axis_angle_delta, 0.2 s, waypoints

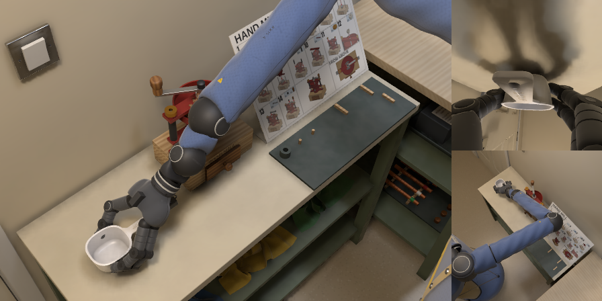R 767 158 43, 30 70 -65, -92 39 -1, 73, tips 0 -45 177, 15 47 179, -15 52 178. Base. Camera 243 515 1095, 34 -53 -78, -84 -55 0

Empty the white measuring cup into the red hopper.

position: 0.0 0.0 -0.1; rotation: 0.95 0.03 -0.32 0.2; gripper: 5.8; thumb: 0.0 1.6 -0.3; index: 0.0 -0.9 -0.1; middle: 0.0 -1.3 -0.1
base: 0.0 0.0 0.0
